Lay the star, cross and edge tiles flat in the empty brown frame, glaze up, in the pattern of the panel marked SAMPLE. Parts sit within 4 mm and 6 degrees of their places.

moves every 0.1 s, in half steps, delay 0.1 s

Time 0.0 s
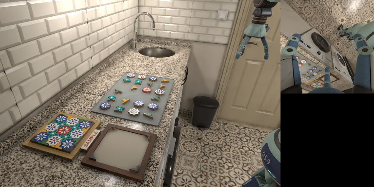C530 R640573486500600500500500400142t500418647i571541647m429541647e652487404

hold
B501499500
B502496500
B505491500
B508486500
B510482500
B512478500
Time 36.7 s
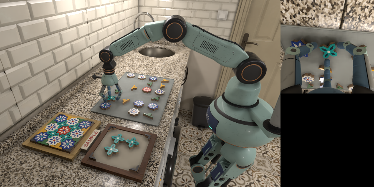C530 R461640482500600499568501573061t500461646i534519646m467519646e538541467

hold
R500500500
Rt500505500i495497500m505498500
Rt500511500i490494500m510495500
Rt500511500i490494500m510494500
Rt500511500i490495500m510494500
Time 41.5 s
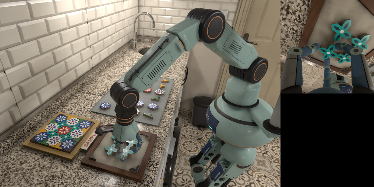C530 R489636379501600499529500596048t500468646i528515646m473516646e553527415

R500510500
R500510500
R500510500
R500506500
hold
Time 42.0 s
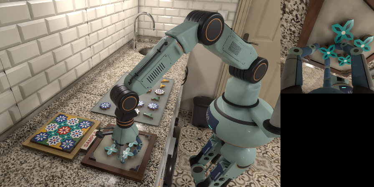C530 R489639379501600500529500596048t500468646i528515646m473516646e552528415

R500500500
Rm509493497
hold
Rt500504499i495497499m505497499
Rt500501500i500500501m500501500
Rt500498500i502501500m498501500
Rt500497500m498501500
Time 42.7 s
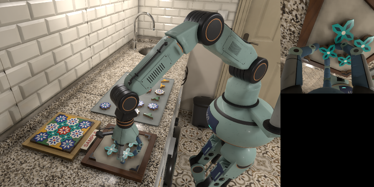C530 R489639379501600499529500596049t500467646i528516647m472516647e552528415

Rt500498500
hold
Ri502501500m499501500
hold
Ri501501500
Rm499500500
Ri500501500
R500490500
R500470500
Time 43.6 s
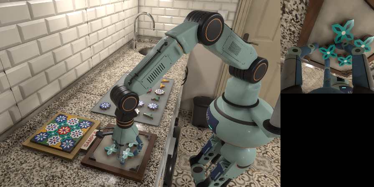C530 R489639379501600499529500596055t500465646i531518647m469518647e552529415

R505464513t500499500
R513478534500502500500
R520490562500506500500
R527492586500506500500
R533490596500506500500
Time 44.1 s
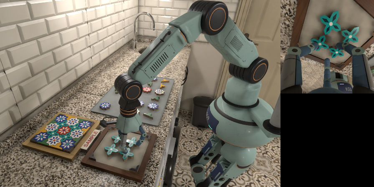C530 R493633389500600499532501595056t500464646i531518647m469518647e555521420

R536492602500508500500
R535494600502508499500
R534496601502506499500
R534496601502506499500
R534498601502508499500
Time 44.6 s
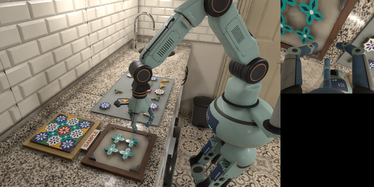C530 R503631416500600499537501593056t500464646i531518647m469518647e561509433

R534498601502508499500
R534500601500506500500
R534500598500506500500
R535502600502506499500
R534502601502506499500
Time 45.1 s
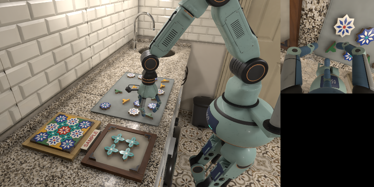C530 R512631443499600499543501590056t500464646i531518647m469518647e567502446

R535504603502508499500
R534506601502508499500
R535508600502506499500
R533508596502506499500
R531508588502506499500
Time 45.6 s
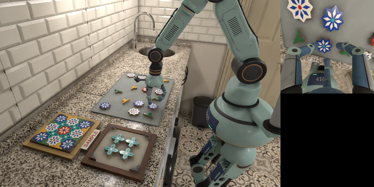C530 R522633470500600499549501587056t500464646i531518647m469518647e571500459

R524510572500506500500
R517508553500506500500
R511508531
R504508511
R501506502502500499500
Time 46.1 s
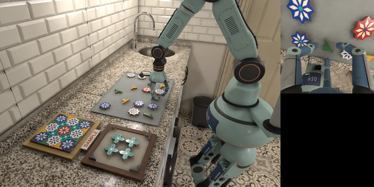C530 R527635485500600499553501585056t500464646i531518647m469518647e572500467

hold
hold
R500500500
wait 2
R501510497500504500500t500511500i490494500m510494500
R500518496500506500500
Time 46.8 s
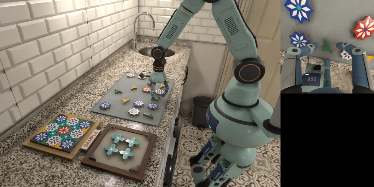C530 R527635485500600499553500585056t500464646i531518647m469518647e572501467

R499522498t500511500i491495500m510495500
R500522500t500503499i495497498m505497498
R500516500t500503500i498499500m502499500
Rt500503500i496498499m504498499
Rt500501501i500500501m500500501
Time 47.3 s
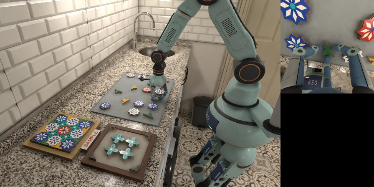C530 R527640484500600499555500583031t500476646i520512646m480511646e568503468

Rt500502499i496498499m504498499
Rt500505500i497498500m503498500
Ri497498500m503498500
Ri497498501m503498501
Rt500504501i497498501m503498501
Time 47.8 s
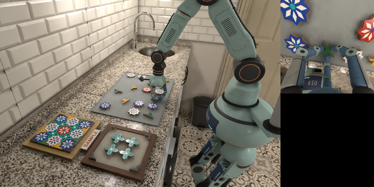C530 R527640484500600499555500583022t500481646i516510646m484509646e568503468

Rt500499500i496498500m499500500
Rt500503498i497498498m504498498
Rt500506496i494496495m508495495
R500496500i495497497
R500480500t500505498i496498498
R498464497
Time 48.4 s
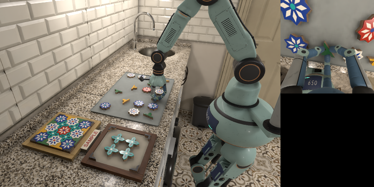C530 R527640484500600499555500583017t500483646i513507645m486509646e568503468

R486462480500494500500m506495497
R471468459500486500500t500505498
R454474437500480500500
R440480422500478500500
R436488415500478500500t500506498i495498498
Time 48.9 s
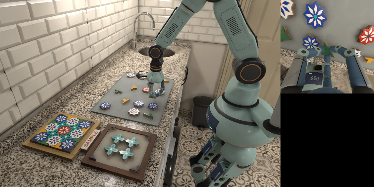C530 R521631476500600500547500588017t500483646i513507645m486509646e571500462

R438492414500478500500i494497497m507494496
R436494415498476501500t500507497i493497497m508493495
R436496415498478501500m509492495
R439498415498478501500i493496497
R438498414498478501500t500507497
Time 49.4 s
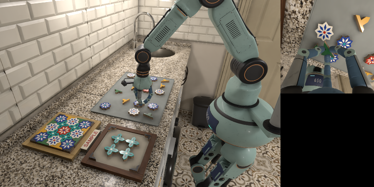C530 R504629453500600500528500596016t500484646i513508645m486508646e564505452

R436500415500476500500
R437502416500476500500
R436504415498476501500
R436504415498478501500
R439506415498478501500
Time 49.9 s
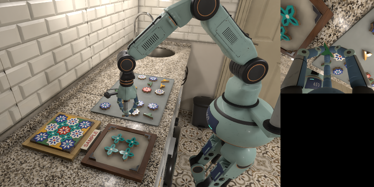C530 R486629430501600500506500600016t500484646i513507645m485508646e554515441

R440508417498478501500
R443512422498478501500
R448514431498478501500
R460512447499480503500
R474510464501484502500
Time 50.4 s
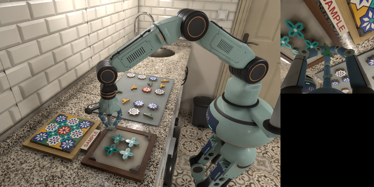C530 R470632409501600500485501599016t500484646i513507645m485508646e544531430

R487508482
R495508496498498501500
Rt500508496i495497497
hold
hold
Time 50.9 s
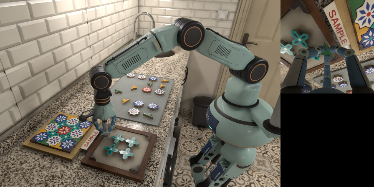C530 R466634404500600500478500598016t500484646i513507645m485508646e542537428

hold
hold
R502502499
R503506501500498500500
R503510501
R500510500m509491494
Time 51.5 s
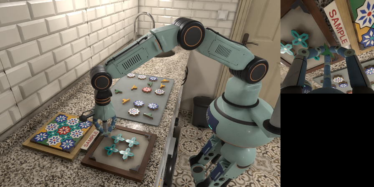C530 R467634404500600500477500597016t500484646i513507645m485508646e542536428

R499510498
R500510500
R500512500
R500512500
R500508500
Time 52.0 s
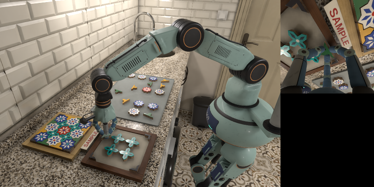C530 R467637404500600500477500597016t500484646i513507645m485508646e541538427

hold
hold
Rt500506497i497498499m507494496
R498500501t500502499i499499500m502498499
R497500502t500499500i501501500m499500500
R497500502t500497500i502502500m497501500
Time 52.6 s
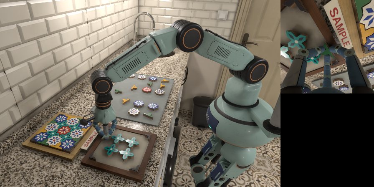C530 R467638404500600500477500597017t500483646i513507646m485508646e541538427

R496500500i502502500m498501500
Ri502501500
R498500501t500499500i502501500
Rt500499500i502501500m499501500
Rt500498500i503501500
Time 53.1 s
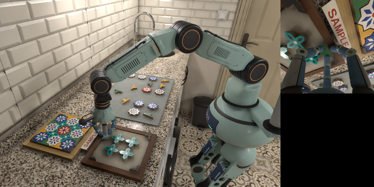C530 R466638405500600500477500597023t500480646i516509646m483510646e541539427

Rt500498501i502501501
Ri502501501m499501501
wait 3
R500484500t500499500i501501500m499500500
R500468504
R505472525
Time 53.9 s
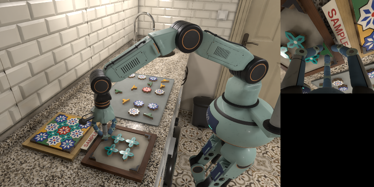C530 R466637405500600500477500597028t500478647i519511646m481511647e541539428

R513488550i501500500
R518492578
R522490596
R527492605
R527494609
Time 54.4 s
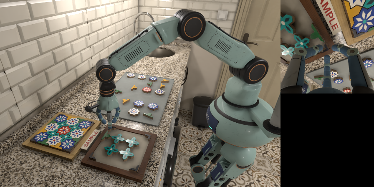C530 R469632420500600499477501597030t500477647i520511646m480511647e544529436

R526494608
R525496606
R525498606
R524498604
R525498606
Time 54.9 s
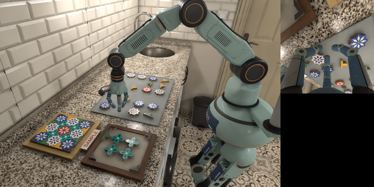C530 R477631449500600499477501597030t500477647i520511646m480511647e549520450

R525500606
R526502608
R526504608
R525502606
R527504605
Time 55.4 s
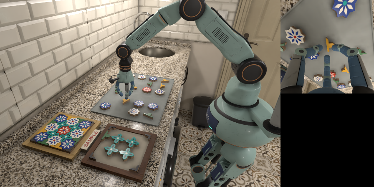C530 R484631478500600499477501597030t500477647i520511646m480511647e552517464

R527506605
R524508604
R523510598
R521510587
R517508564
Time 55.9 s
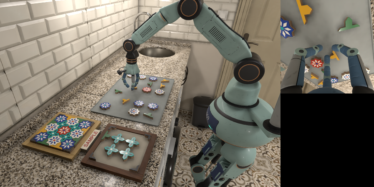C530 R491633506500600499477501597030t500477647i520511646m480511647e555519478

R511506542
R505508520
R501508506
hold
hold
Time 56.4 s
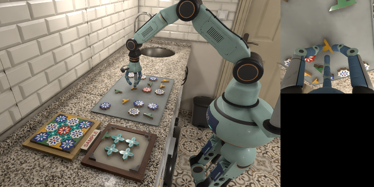C530 R494635516500600500477500597030t500477647i520511646m480511647e555521483

hold
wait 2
R499510498
R501518497
R501522497
R499522498
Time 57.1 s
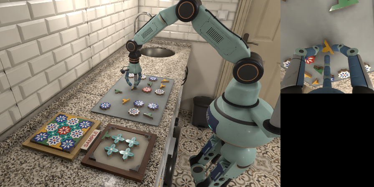C530 R494637516500600500477500597030t500477647i520511646m480511647e554522483

R500516500
hold
hold
hold
Rt500506500i496498500m505497500
hold
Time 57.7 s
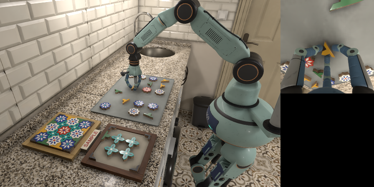C530 R494640516500600500477500597030t500477647i520511646m480511647e553524484

Rt500506500i496498500m505497500
Rt500504500i496498500m505498500
Rt500501499i496498500m501500499
Rt500504498i497498498m505497497
R500498500t500507497i493496496m509494495
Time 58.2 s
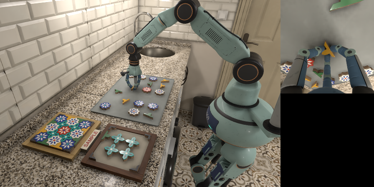C530 R494640516500600500477500597019t500483647i515509647m485509648e553524484

R500480500t500507497
R498464497
R496464477i495497497
R489470453
R480476426m507494496
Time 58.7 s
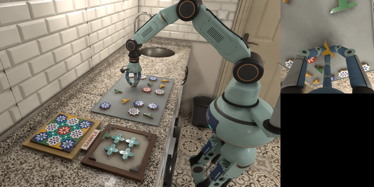C530 R493635514500600500477500597017t500484646i514508646m486509647e555520482

R478482406499500498500
R476488400
R476492400
R475494399
R475494399
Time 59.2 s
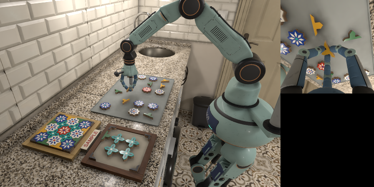C530 R487630490501600500477500597017t500484646i514508645m486509647e554517470

R475496399
R476498400
R476498403i495498498m507493496
R475498401
R476500400
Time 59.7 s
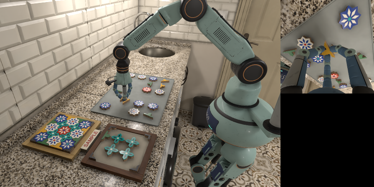C530 R480629463501600500477500597017t500484646i514508645m486509647e551517457

R476502400
R476500400
R476500400
R476502400
R476504400
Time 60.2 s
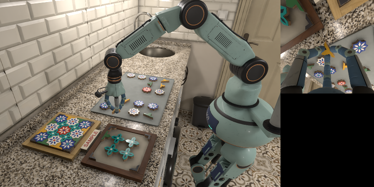C530 R474629436501600500477500597017t500484646i514508645m485508647e547523444

R477504402
R476504400
R475506401
R476508403
R480510410
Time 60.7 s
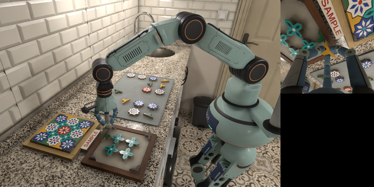C530 R467630409501600500477501597017t500484646i514508645m485508647e543534430

R482510422
R485510439
R489510458501502502500
R494510478
R498508492498500501500
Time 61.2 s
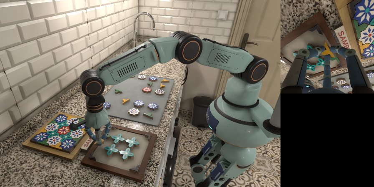C530 R462633390501600500478500597017t500484646i514508645m485508647e540548420

hold
Rt500507497i496498499m507492496
hold
hold
hold
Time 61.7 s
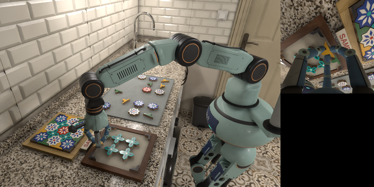C530 R462634389500600499478501597017t500484646i514509646m485508647e539549420

R500504500
R502506499500498500500
R502510499
R502510499
R500512500
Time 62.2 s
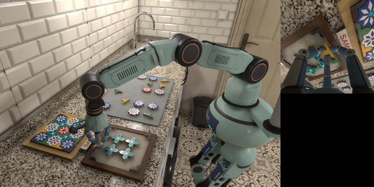C530 R462635389500600499477501597017t500484646i514509646m485508647e539549419

R500510500
R500510500
R500510500
R500508500
hold
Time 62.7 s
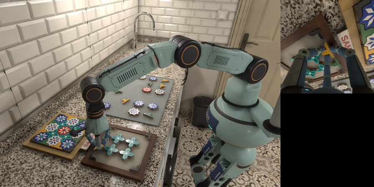C530 R462638389501600499477501597017t500484646i514509646m485508647e539551419

hold
hold
Rt500503499i498498499m504496498
R498500501t500499500i499500500m501500500
Rt500498500i502501500m498501500
R497500502t500496500i504502500m496502500
